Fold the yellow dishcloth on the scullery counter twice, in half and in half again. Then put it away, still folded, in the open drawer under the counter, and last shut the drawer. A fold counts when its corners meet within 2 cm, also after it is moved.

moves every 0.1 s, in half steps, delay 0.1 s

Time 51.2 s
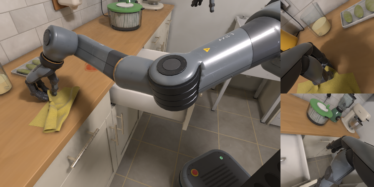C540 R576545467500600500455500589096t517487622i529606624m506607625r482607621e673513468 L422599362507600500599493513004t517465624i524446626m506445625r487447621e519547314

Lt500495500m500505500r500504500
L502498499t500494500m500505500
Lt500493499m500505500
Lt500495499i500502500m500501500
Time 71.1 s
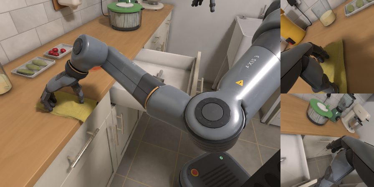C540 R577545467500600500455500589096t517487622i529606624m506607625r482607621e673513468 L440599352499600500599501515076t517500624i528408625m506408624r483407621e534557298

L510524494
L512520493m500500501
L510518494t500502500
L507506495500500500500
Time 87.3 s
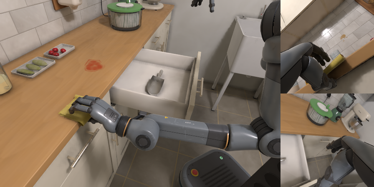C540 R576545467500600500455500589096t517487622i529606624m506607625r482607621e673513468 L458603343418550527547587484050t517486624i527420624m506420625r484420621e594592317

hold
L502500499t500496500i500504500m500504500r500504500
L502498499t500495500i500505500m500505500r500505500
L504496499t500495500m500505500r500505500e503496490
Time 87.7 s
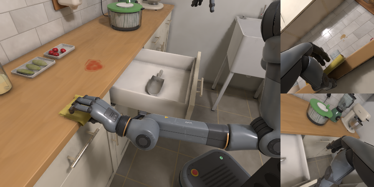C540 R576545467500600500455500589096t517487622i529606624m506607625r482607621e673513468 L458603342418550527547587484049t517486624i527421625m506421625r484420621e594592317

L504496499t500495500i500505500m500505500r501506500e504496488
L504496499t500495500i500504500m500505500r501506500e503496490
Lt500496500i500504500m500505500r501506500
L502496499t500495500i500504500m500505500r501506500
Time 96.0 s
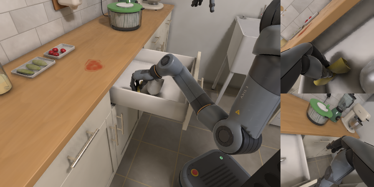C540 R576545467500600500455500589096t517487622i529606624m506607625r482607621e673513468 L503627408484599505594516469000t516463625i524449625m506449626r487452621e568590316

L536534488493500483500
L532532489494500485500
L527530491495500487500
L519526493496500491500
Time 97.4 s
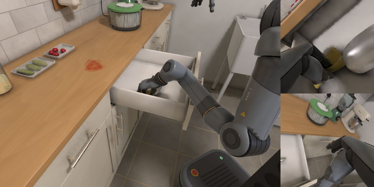C540 R576545467500600500455500589096t517487622i529606624m506607625r482607621e673513468 L513637404500600499595500469018t517471624i525437627m506435626r486436622e573591315

L512496497499500498500t500506500i501493499r499494499e499498492
L514494497t500501500i500499500
L523494493499500498500
L534492488500500496500
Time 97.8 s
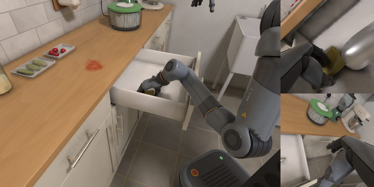C540 R576545467500600500455500589096t517487622i529606624m506607625r482607621e673513468 L516636403501600499595499469037t517480623i526427625m506427624r485427621e573590313

L534474488
L526454490499500498500
L517434493
L511424496
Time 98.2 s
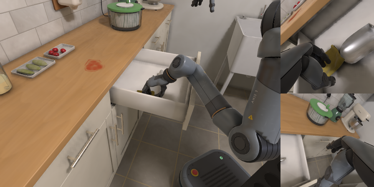C540 R576545467500600500455500589096t517487622i529606624m506607625r482607621e673513468 L523629401503600499595497469037t517480623i526427625m506427624r485427621e577590311

L507432497
L506450498e488502507
L504474499
hold
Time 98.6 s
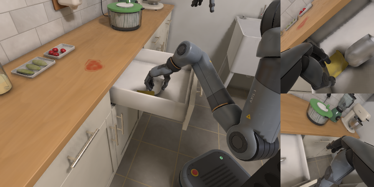C540 R576545467500600500455500589096t517487622i529606624m506607625r482607621e673513468 L524616401503600499595497469037t517480623i526427625m506427624r485427621e576590312

L500500500
hold
L501496504t500497500i500503500m500502500r500502500
L511480517501502502500i500502500m500501500r500503500
L522462532502502506500t501493499i500504499m500502499
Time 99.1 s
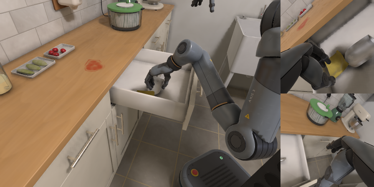C540 R576545467500600500455500589096t517487622i529606624m506607625r482607621e673513468 L525615401503600499595497469034t517478623i526429625m506428624r485428621e575590312

L535446549504502509500t500499500i500501500m500500501
L549436558504504511500t500497500i500503500m500501500
L567442555505504513500t500502501i500499501
L584456544505504513500i500499500m500502500
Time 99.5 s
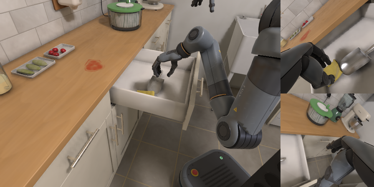C540 R576545467500600500455500589096t517487622i529606624m506607625r482607621e673513468 L533603412495600502594505466029t517475623i525431625m506429625r485430621e573593321

L598472530504504511500m500501500
L606488518504504509500
L610498512504504509500
L611502509504504509500
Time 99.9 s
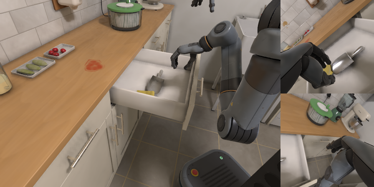C540 R576545467500600500455500589096t517487622i529606624m506607625r482607621e673513468 L554598419486599505592515464030t517476624i526430625m506430624r485430621e576595328

L613504507504504509500e548502507
L611504507504504509500
L611502507504504509500
L611504507504504509500
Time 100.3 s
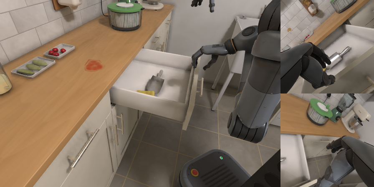C540 R576545467500600500455500589096t517487622i529606624m506607625r482607621e673513468 L578598421478597509590523462030t517476624i526430625m506430624r485430621e584596330

L607518509504502509500e559494507
L598534508503502507500e558490498
L571564504501502504500
L539592500
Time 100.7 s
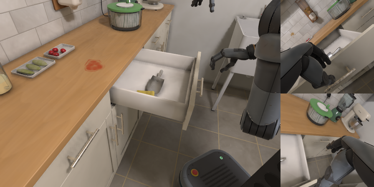C540 R576545467500600500455500589096t517487622i529606624m506607625r482607621e673513468 L600602423472595512587531461030t517476624i526430625m506430624r485430621e595595333

L514608499
L504608499
L502602499
L496590501e476506505
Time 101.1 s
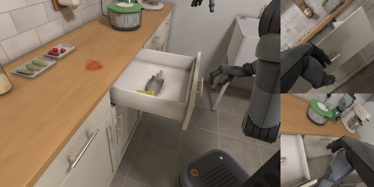C540 R576545467500600500455500589096t517487622i529606624m506607625r482607621e673513468 L604625422471595512587531461030t517476624i526430625m506430624r485430621e595594329

L481560506e467508509
L464528512
L454510514
L449500518
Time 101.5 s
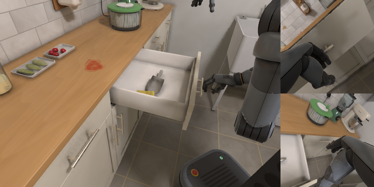C540 R576545467500600500455500589096t517487622i529606624m506607625r482607621e673513468 L598636424472595512587531461028t517477624i526430625m506434623r485431621e589596331

L432500523500500500500
L416500527m500494502r500498500
L407500531m500493502
L405500532m500492502r500497501e451500511
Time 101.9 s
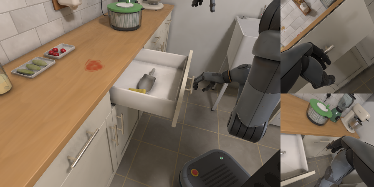C540 R576545467500600500455500589096t517487622i529606624m506607625r482607621e673513468 L585636429471595513587531461028t517477624i526430625m506434624r485431620e584596331

L407500531m500491502e441498515
L405500532e446498515
L405498532m500491502
L405498532
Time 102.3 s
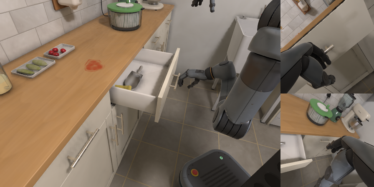C540 R576545467500600500455500589096t517487622i529606624m506607625r482607621e673513468 L566637435472595512587531461029t517477624i526430625m506432624r485429621e574596334

L405498532m500491501
L405498532m500491501r500500499
L405498532r500501500
L405496532m500491501r500501500e457490522
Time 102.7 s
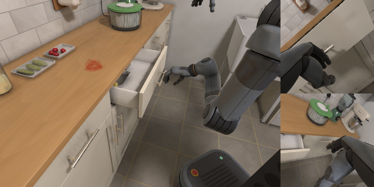C540 R576545467500600500455500589096t517487622i529606624m506607625r482607621e673513468 L547637441472595512587531461030t517477624i526430625m506431624r485429621e566595337

L407496531m500491501
L409496530m500490501
L422496525
L435496522
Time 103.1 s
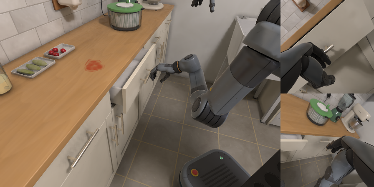C540 R576545467500600500455500589096t517487622i529606624m506607625r482607621e673513468 L529637447472595512587530461031t517477624i526430625m506430624r485430621e558593341

L447496517
L450496516
L452496515
L456496513
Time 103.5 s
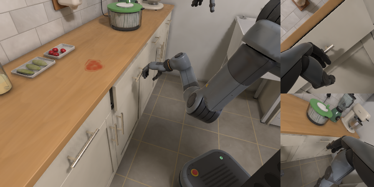C540 R576545467500600500455500589096t517487622i529606624m506607625r482607621e673513468 L519637450472595512587530461031t517477624i526430625m506429624r485430621e554591345

L471496509m500493502
hold
L500498500m500504500
Lm500507499
